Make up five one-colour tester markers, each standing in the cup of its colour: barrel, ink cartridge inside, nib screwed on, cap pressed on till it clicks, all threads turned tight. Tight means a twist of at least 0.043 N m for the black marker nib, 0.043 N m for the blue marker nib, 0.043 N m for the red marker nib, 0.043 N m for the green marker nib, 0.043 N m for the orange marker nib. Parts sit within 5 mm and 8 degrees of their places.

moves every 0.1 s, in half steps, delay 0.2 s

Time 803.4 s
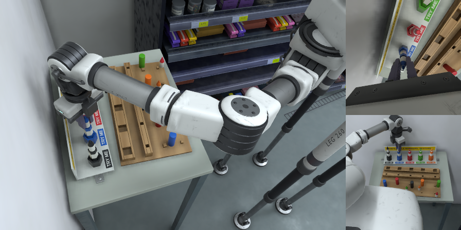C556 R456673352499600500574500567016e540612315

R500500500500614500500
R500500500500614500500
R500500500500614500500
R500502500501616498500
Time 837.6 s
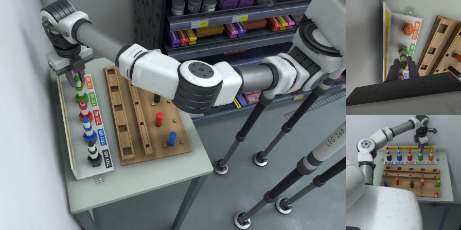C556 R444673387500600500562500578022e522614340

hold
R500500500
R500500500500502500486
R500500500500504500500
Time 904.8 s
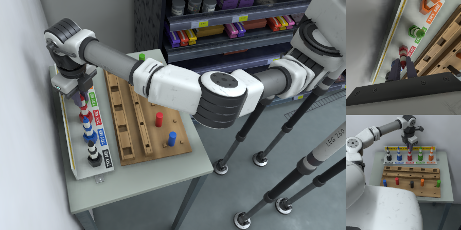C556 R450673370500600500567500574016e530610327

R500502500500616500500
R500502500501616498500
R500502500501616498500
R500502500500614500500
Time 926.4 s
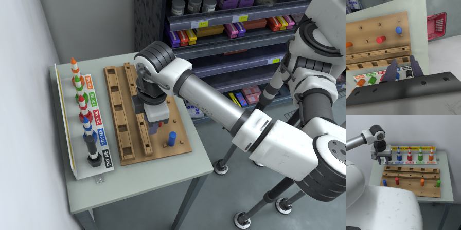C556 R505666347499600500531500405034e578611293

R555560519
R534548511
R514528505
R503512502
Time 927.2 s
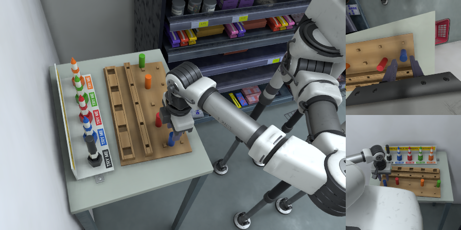C556 R517681351500600501531501405034e585618290

R500508500
R500520500
R502534501
R502542501
R500538500
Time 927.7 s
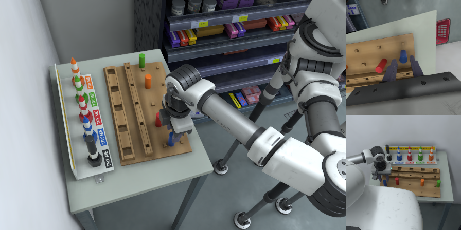C556 R517685351500600501531501405034e584619290

R498526499499500502477
R500514500
R500506500
R500502500
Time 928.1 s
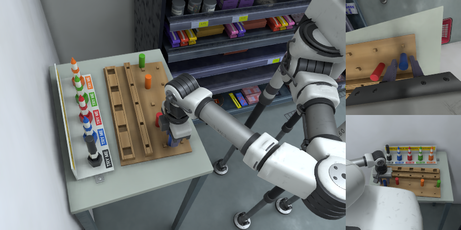C556 R517691351500600500531500405034e584622290

hold
hold
hold
hold
hold
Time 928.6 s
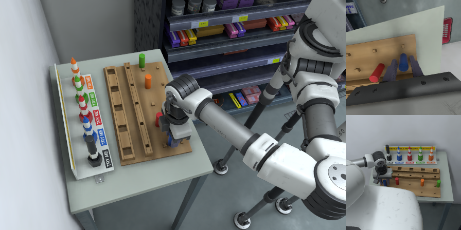C556 R517691351499600500531500405022e584622290

hold
R498484499
R493466500
R468448500
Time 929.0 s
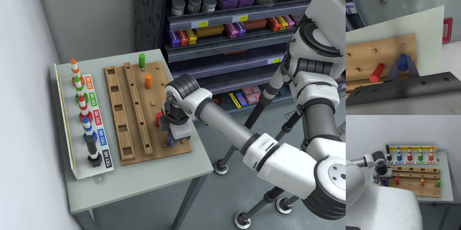C556 R517690351499600500531500405021e584622290

R442436499
R422432499
R412436500
R407440500
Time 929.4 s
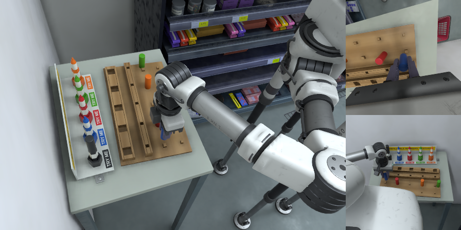C556 R507677351500600500531500405021e576616293

R404444501500500500500
R402446500
R402448500
R401452499
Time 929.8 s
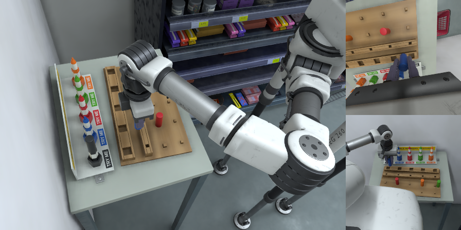C556 R487665351500600501531500405021e561611300

R400456500
R402462500
R410472500
R435492498
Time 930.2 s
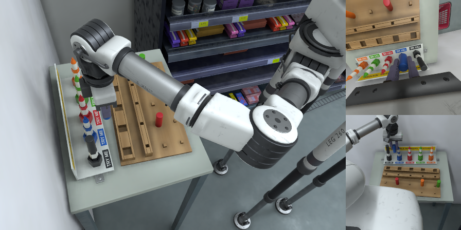C556 R466655352500600501531500405021e546608311

R465510497
R487516498
hold
R500504500
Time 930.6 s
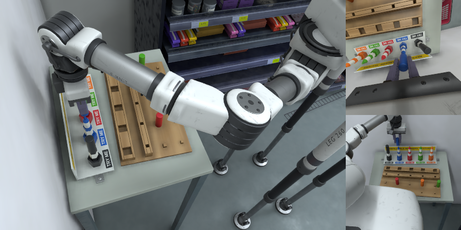C556 R456655352500600500531500405021e539609317

hold
hold
hold
R498512499
R498524499
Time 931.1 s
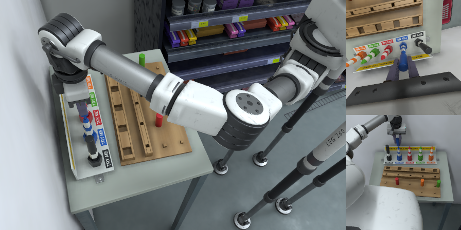C556 R456656352500600500531500405021e539609317

R498534499
R500538500
R500538500
R500536500
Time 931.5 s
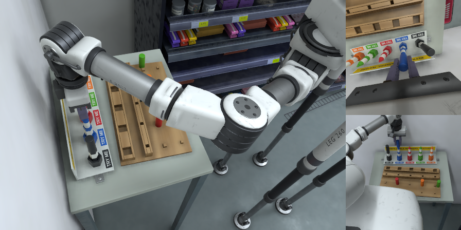C556 R456662352500600500531500405021e539612316

R500532500
R500530500
R500526500
R500520500
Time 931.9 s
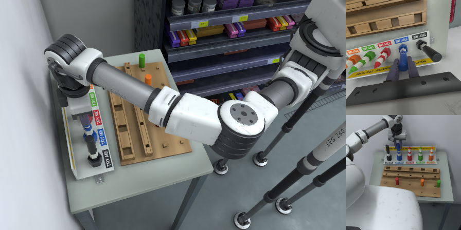C556 R456669352500600500531500405021e539616315

R500520500
R500526500
hold
R498524499
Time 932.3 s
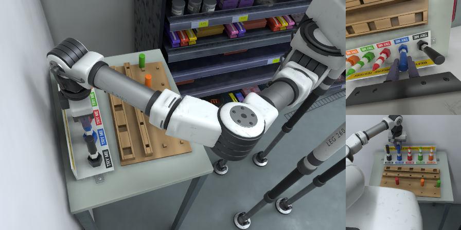C556 R456670352499600500531501405021e539617315

R498524499500500497500
hold
hold
R498514499501500498513
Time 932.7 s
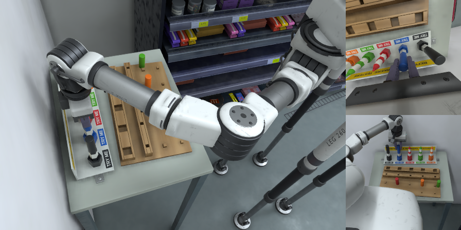C556 R456670352499600500531500405021e539617315

R500504500
R500504500
hold
hold
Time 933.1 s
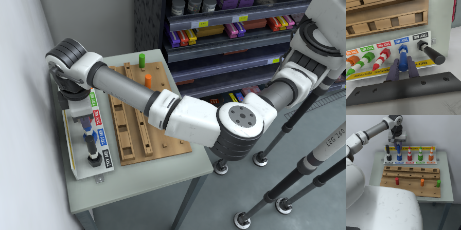C556 R456670352500600500531501405021e539616315

hold
hold
hold
R500498500
hold
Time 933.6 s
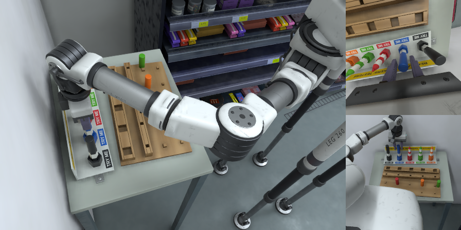C556 R456671352500600501531500405034e539617315

hold
hold
hold
hold
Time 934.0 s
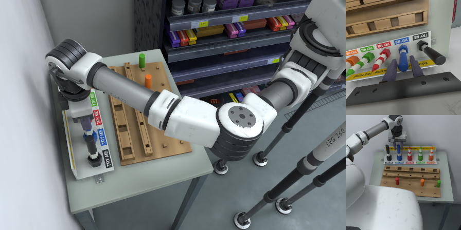C556 R456671352500600501531500405034e539617315

hold
hold
hold
R514492505
R532486510
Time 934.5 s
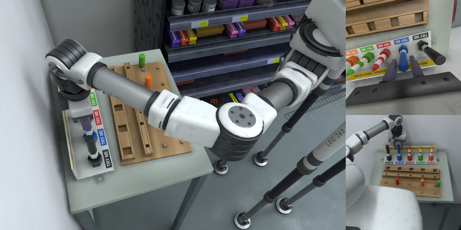C556 R456671352500600501531500405034e539617315

R561488521
R587498529
R603506534
R608512534
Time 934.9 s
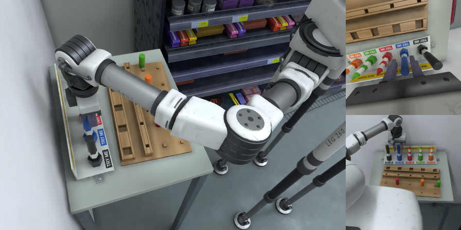C556 R465669355500600500531500405034e546614309

R608516537500500500500
R607522536e551492472
R605528535
R599532533
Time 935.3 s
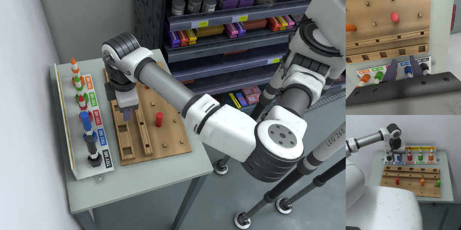C556 R488672362499600500531500405034e558613301

R575534526
R545534517
R520524507
R506512502
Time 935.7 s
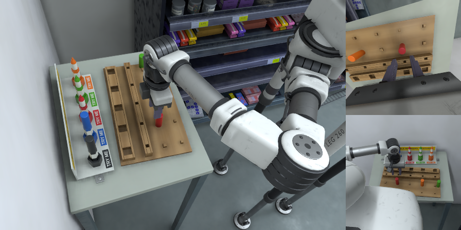C556 R506678368499600500531500405034e564614298

R502504501
hold
hold
hold
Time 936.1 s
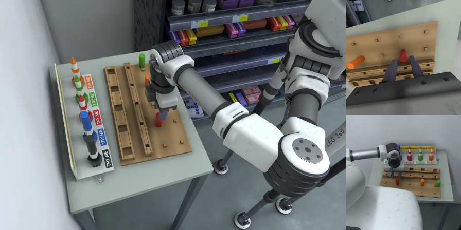C556 R507681368500600500531500405034e564615298

R500508500
R500520500
R500534500
R500544500
R502538501
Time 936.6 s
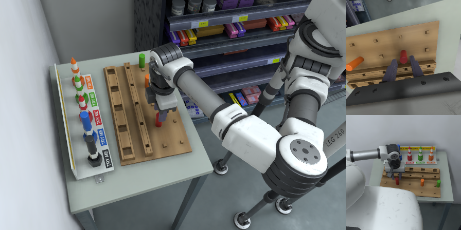C556 R507685368500600500531500405034e564617297

R500526500500500500477
R500514500
R500506500
R500502500
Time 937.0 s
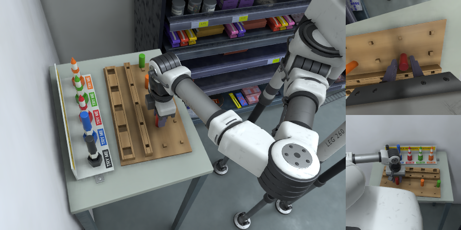C556 R507691368500600500531500405031e563620297

hold
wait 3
R500486500
R494470501
R471448499
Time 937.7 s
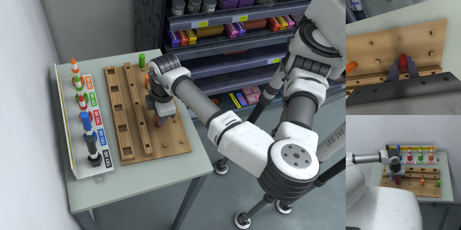C556 R507691368500600500531500405021e563619297

R447434499
R427430500
R417436503
R413440502
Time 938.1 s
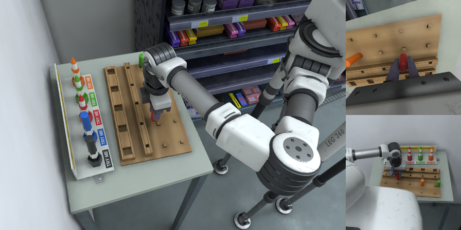C556 R500679368500600500531500405021e558614301

R410442500
R407446500
R407448500
R406452502
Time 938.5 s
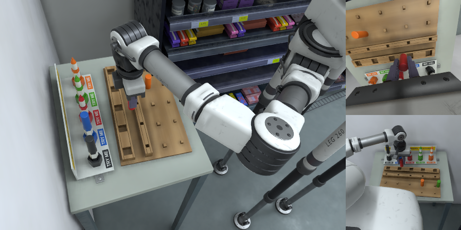C556 R481666369500600501531500405021e547610310

R406454502
R408462502
R417472500
R441494500
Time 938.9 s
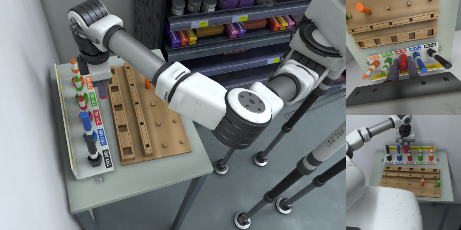C556 R461656370500600501531501405021e535608322

R467512499
R487516498
R497508498
hold
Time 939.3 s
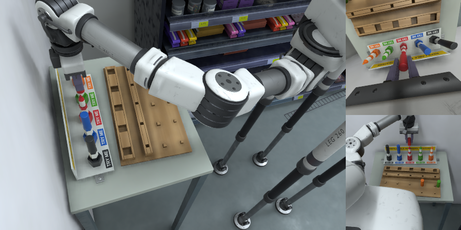C556 R451655370500600500531500405021e530609328

R500502500
R500502500
hold
hold
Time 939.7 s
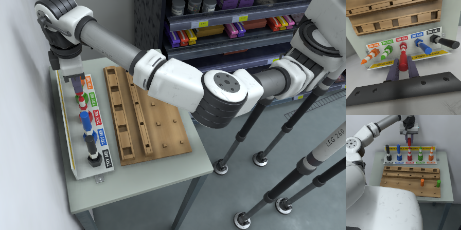C556 R450656370500600500531500405021e530609328

R500510500
R498522499
R498534499
R500540500
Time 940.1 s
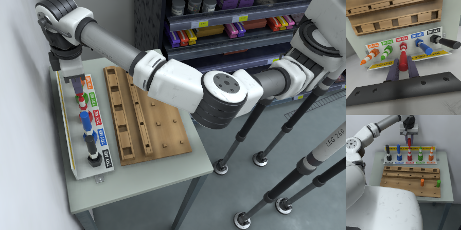C556 R450658370500600500531500405021e530610328

R500538500
R500534500
R500532500
R500530500
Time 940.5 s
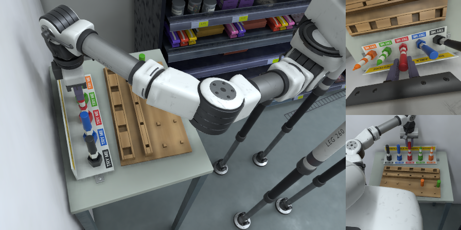C556 R450666370500600500531500405021e530614326

R500524500
R500520500
R500522500
R498526499
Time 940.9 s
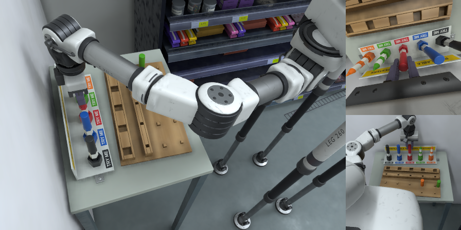C556 R450670370499600500531501405021e530616326

R498528499
hold
hold
hold
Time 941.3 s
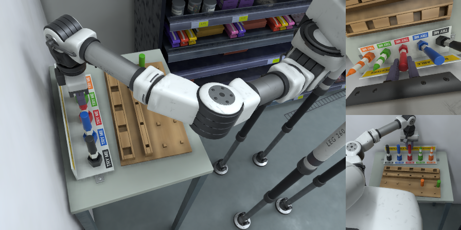C556 R451670370499600500531501405021e530616326

R498514499500500497513
R498504499
R498502499
R500502500
hold
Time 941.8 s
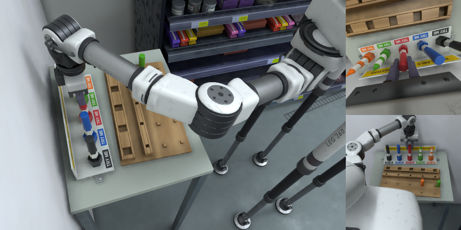C556 R450670370500600500531500405021e530616326

hold
hold
hold
hold
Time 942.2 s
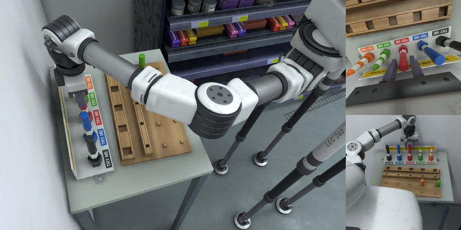C556 R450670370500600500531500405034e530616326

hold
hold
R500484500
R502466501
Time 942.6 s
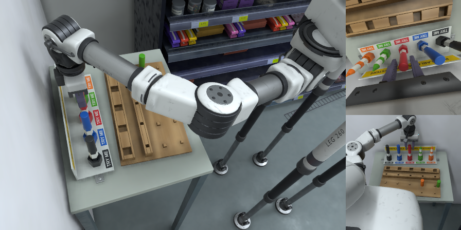C556 R450670370500600500531500405034e530616326

R508438506
R517420514
R534418529
R553432542
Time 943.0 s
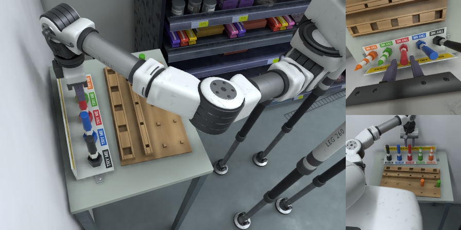C556 R452659371500600500531500405034e531610327

R569462556
R577494561500500500500
R577522564
R576538563
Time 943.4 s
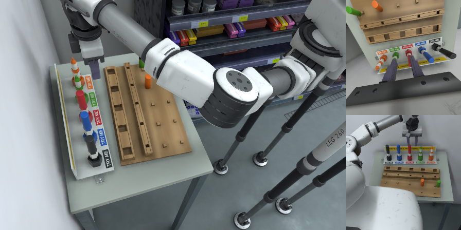C556 R466650382500600500531500405034e535604324

R572550561
R572556558
R569562556500500500500
R565566553
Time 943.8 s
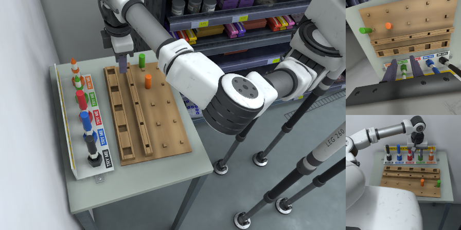C556 R481660394500600500531500405034e536606322

R560570550
R554570545e486516510
R539560532
R523544519
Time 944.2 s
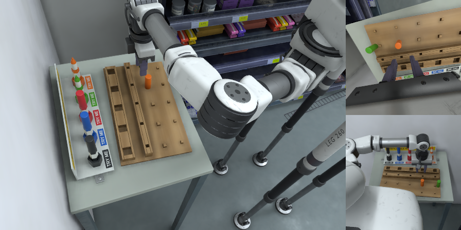C556 R494674405500600500531500405034e534610323

R510526507
R503512502
R500504500
hold
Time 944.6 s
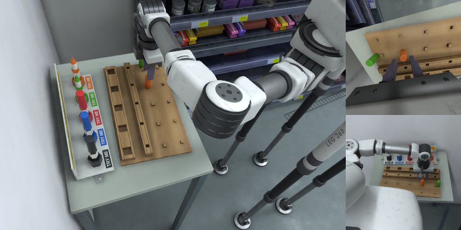C556 R497680407500600500531500405034e532612324

hold
hold
R500508500
R500518500
R502534501
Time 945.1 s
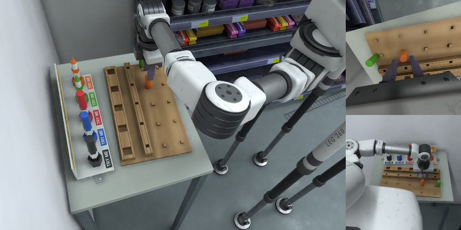C556 R497681407500600500531500405034e532612324

R502544501
R500540500
R498528499500500500477
R500514500
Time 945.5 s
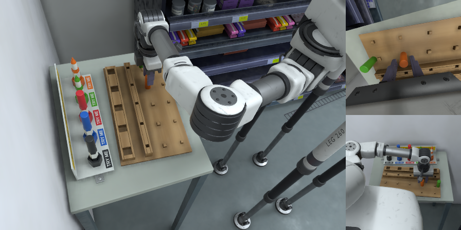C556 R498689407500600500531500405034e531616324

R500506500
hold
hold
hold
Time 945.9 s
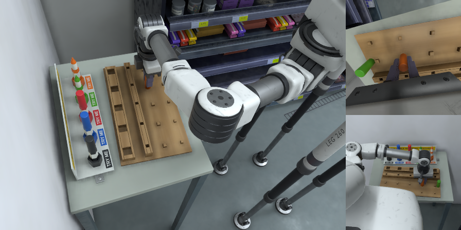C556 R497691407500600500531500405021e531617324

hold
R500486500
R493468500
R470446498
R445434498
R426432497
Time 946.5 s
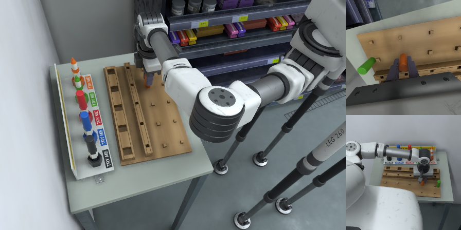C556 R496686407500600500531500405021e531614325

R415436496
R409440497
R407442496
R406446495
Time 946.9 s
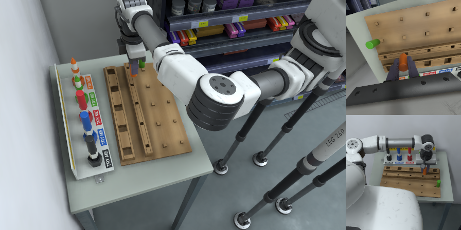C556 R480672406500600500531500405021e528610331

R405448497
R405452497
R403454495
R405462497
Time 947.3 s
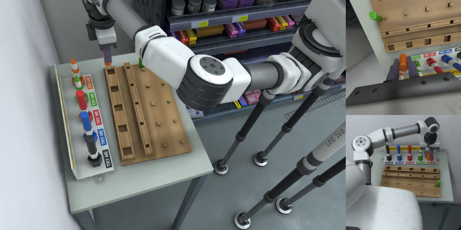C556 R460661406500600500531500405021e522608343

R412472497
R439494496
R467512499
R486516500
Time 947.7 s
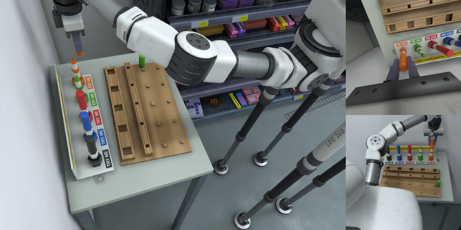C556 R442653405500600500531500405021e517609358

R496508499500500500500
R498504499
hold
hold
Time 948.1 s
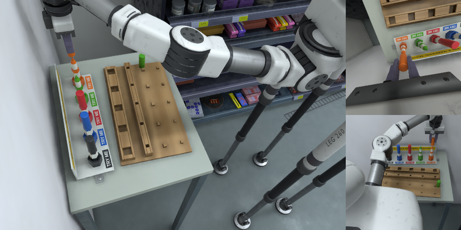C556 R439656405500600500531500405021e516610360

hold
R500510500
R498522499
R498534499
R500540500
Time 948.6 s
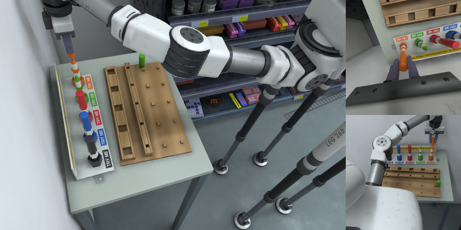C556 R439657405500600500531500405021e516611360

R500538500
R500534500
R500532500
R500530500
